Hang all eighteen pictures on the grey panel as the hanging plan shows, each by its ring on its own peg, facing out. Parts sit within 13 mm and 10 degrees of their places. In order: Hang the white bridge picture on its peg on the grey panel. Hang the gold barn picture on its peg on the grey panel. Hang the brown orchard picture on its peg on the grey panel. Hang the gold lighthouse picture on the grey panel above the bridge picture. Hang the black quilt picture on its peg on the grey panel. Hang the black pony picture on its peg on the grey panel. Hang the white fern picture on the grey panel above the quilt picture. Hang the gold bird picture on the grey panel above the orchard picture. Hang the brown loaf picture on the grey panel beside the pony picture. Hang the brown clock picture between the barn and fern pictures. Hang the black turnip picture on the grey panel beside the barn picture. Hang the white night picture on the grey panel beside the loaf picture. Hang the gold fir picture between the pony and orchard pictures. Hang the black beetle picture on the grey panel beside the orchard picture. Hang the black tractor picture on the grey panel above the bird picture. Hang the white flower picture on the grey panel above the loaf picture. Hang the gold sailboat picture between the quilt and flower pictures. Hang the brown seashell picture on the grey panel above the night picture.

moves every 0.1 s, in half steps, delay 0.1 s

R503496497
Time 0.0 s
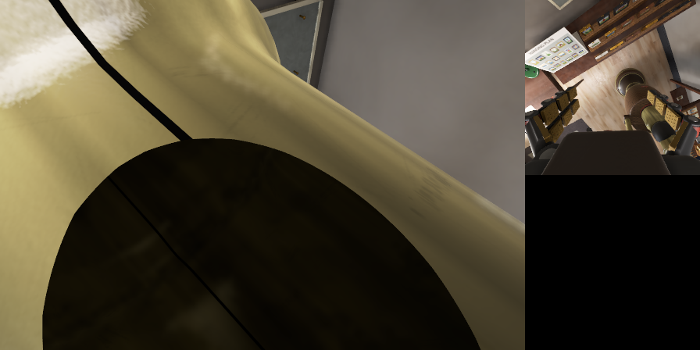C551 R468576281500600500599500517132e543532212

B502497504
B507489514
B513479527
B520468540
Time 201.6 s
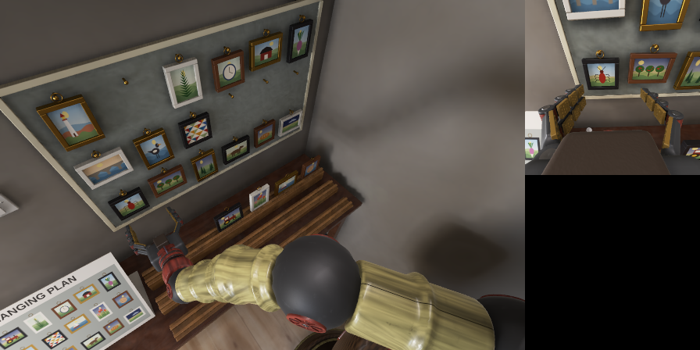C551 R418685351442526577580500560111e521586276

R601546510
R599546518
R597550523
R594550528
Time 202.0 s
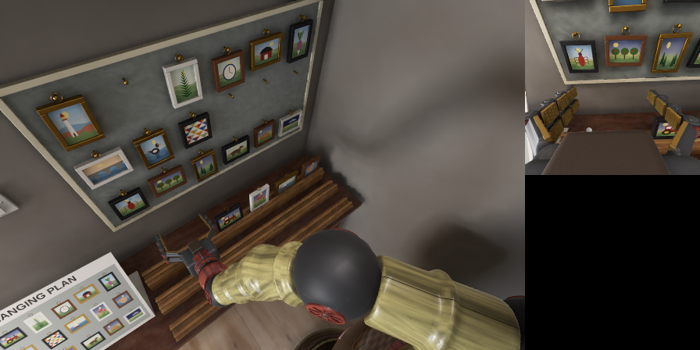C551 R439695352442526577580500560132e527587278

R593550533
R591550540
R588552543500500500500
R585552546
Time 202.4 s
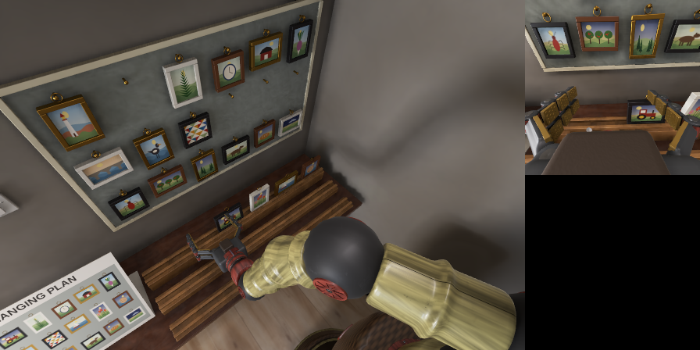C551 R458707359442526577580500560132e532592286

R574546545
R561538542
R546528534
R530516522
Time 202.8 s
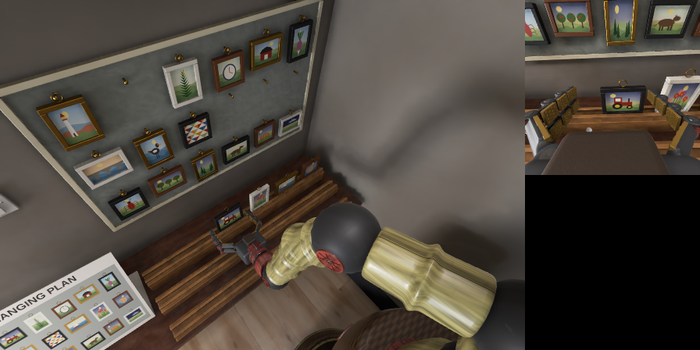C551 R473717369442526577580500560132e536599297

R516506512
hold
R504498501
hold
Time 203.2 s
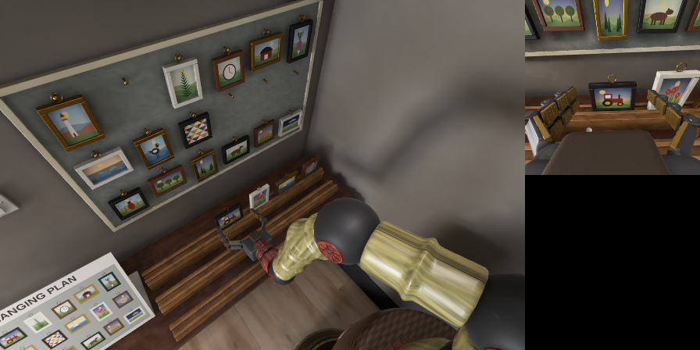C551 R477720372442526577580500560132e538602300

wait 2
R499502504498500499500
R493510511493500496500
R485518521489500493500
R481524529486500489500
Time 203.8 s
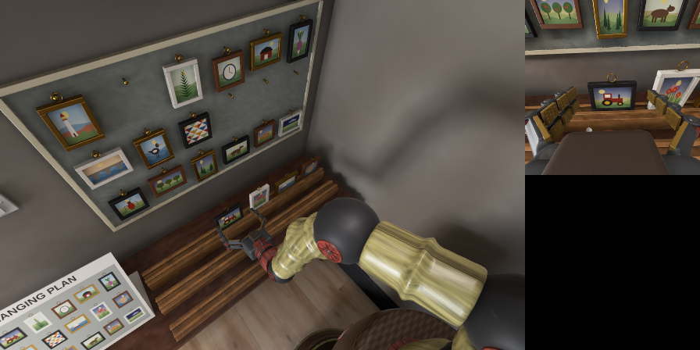C551 R476722374442528577580500560132e538602301

R479522533486500489500
R480518531489500493500
R484510524493500496500
R490504515495500497476
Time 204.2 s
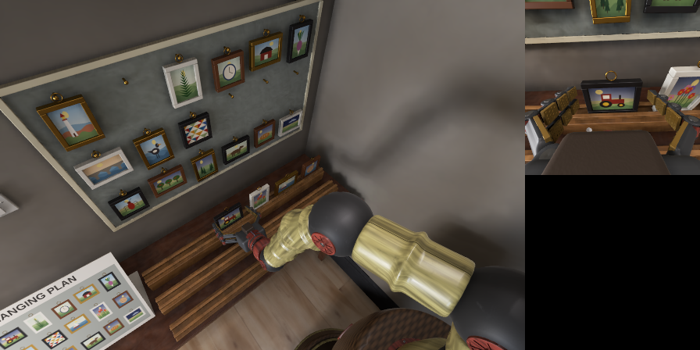C551 R471727381445538574580500560132e536603304

R497498509
R501496504500500500500
hold
R502496499
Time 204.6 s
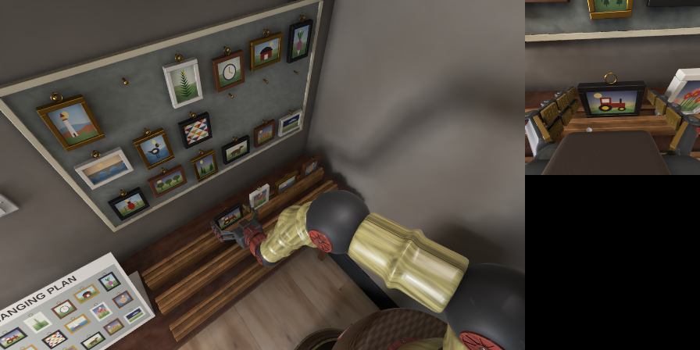C551 R469728383445541573580500560132e536603305

hold
hold
hold
hold
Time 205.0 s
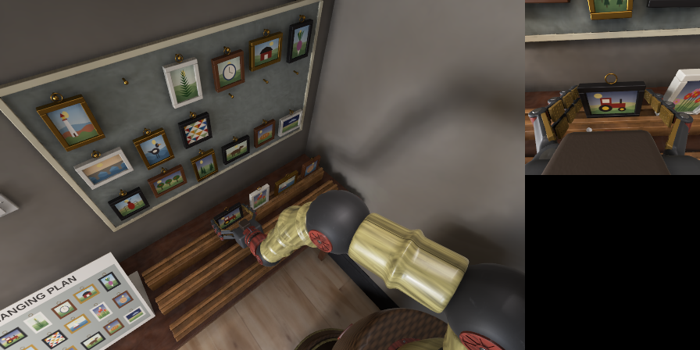C551 R469728383445540573580500560120e536603305

R502486501
R499470504
R496440507
R492416509
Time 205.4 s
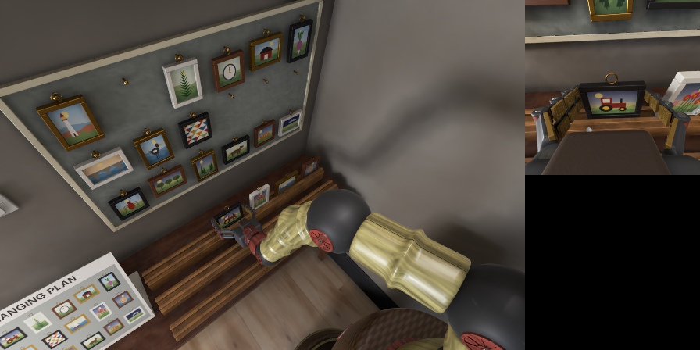C551 R469726383445541573580500560119e536601305

R483398507503500503500
R476390505508500506500
R470388503509500508500
R467388501508500506500
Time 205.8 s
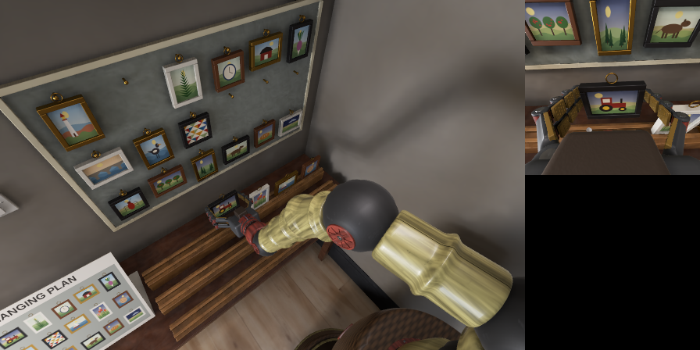C551 R466709384444539574580500560119e540588300

R465388502508500506500
R465388500508500506500
R465390500509500508500
R464388498509500508500
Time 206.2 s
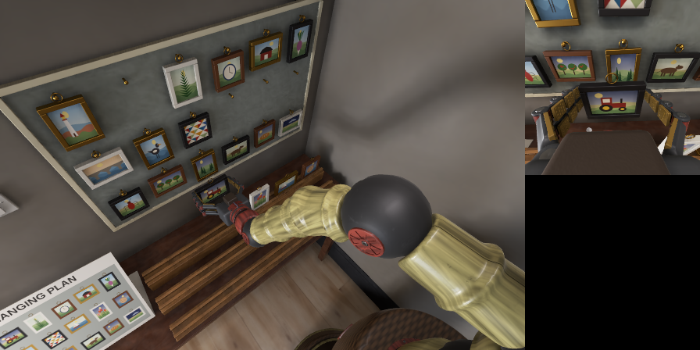C551 R458683385443531576580500560119e543577293

R464390498
R462390499502500501500
R462390499
R462390497
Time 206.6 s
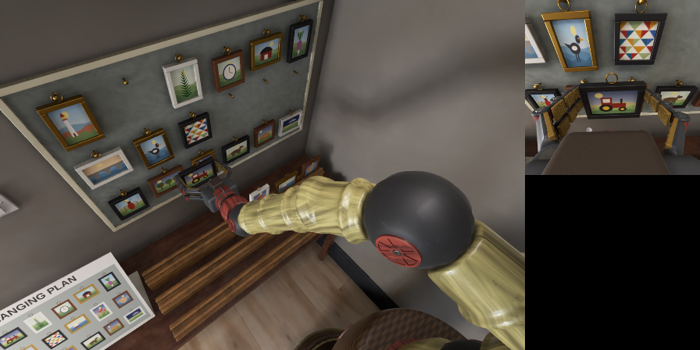C551 R451663384442526577580500560119e547567286

R461390495
R462392497
R462390497e506478484
R462392497e502480485
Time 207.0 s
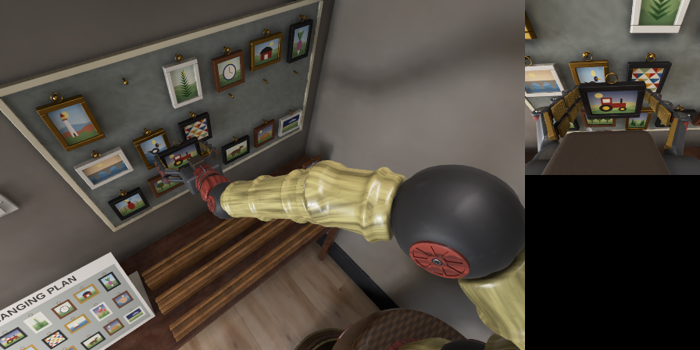C551 R442641383442526577580500560119e550558281

R461392495
R461392495
R467410495
R474424497
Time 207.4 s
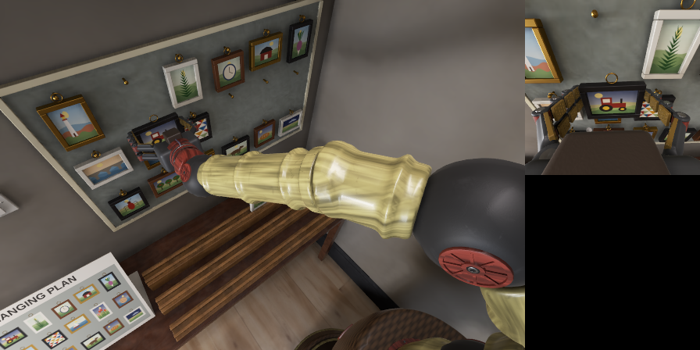C551 R432616382442526577580500560119e551552277

R485446498
R491464498
hold
hold
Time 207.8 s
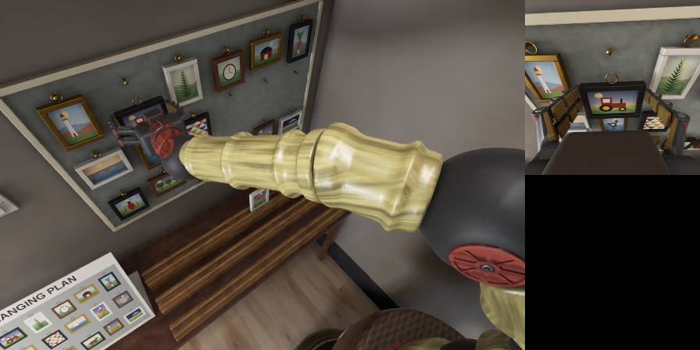C551 R427605382442526577580500560119e550548277

R504496499
hold
R504494501
R503486503
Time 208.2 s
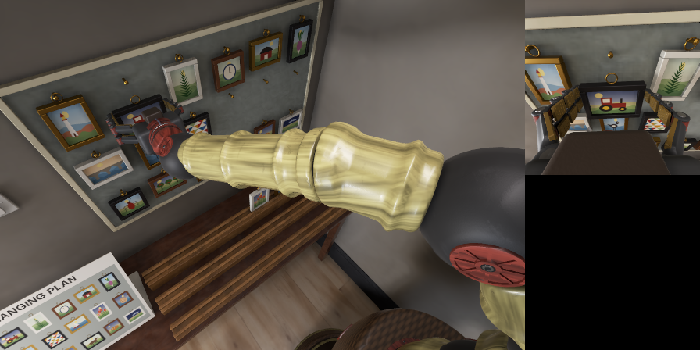C551 R427604382442526577580500560119e550548277

R500476506
R497464509
R495462510
R493466512
